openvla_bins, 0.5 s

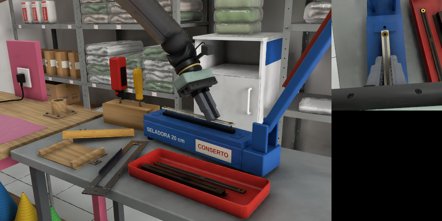R 119 12 843, 43 89 -15, -69 21 -69, 13. Base. Camera 1169, -3 -96 -29

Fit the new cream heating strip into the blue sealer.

129 131 129 129 129 128 19 128 128 128
